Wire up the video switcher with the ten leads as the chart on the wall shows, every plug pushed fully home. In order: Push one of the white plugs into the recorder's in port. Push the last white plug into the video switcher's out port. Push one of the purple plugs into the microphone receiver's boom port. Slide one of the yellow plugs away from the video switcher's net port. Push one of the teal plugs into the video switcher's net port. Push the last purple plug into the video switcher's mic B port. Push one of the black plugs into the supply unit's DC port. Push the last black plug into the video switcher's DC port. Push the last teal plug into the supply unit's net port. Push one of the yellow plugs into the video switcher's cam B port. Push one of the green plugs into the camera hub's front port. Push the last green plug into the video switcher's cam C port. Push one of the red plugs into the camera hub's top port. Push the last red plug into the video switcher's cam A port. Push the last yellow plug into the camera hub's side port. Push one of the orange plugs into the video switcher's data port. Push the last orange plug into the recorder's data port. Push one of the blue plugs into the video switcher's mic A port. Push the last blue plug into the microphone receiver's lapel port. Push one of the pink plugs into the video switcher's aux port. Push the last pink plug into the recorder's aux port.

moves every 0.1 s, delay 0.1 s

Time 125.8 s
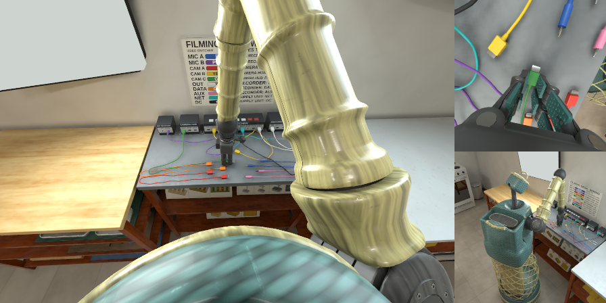C549 R501669383500600500495500400017e511496352 E476549

R497460510500487500500
R495459519500476500500
R493470528500466499500e524488497
R492485534500459499500
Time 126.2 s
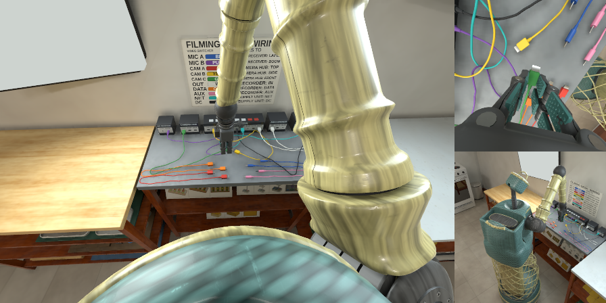C549 R499653390500600501523501403017e517486346 E476549

R492495536500457499500
R491500536500456500500
R490500535500456500500
R492500536501457500500
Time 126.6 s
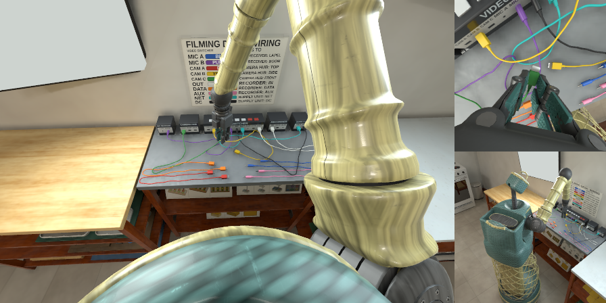C549 R496651406501600500578500438017e529489352 E476549

R492500535501457500500e532522523
R492502531501462500500e529523521
R494506526501471500500
R496515518501481500500
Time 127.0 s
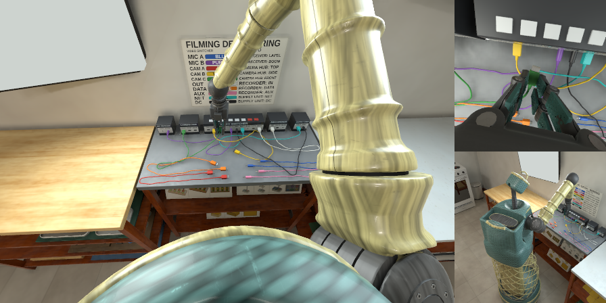C549 R492651420501600501600499493017e541499362 E476549

R497524510
R499527505501498501500
R500522502
R500512502
